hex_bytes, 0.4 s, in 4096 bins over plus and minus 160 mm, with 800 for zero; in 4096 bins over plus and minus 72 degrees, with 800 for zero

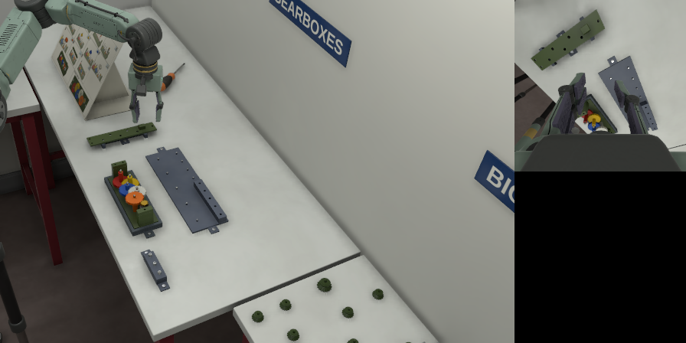R -219 979 1325, 0 100 0, 100 0 -1, 48. Base. Camera 1921, 6 66 75, 100 -9 0

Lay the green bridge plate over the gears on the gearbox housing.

87474E7917FE8008FF922804803800
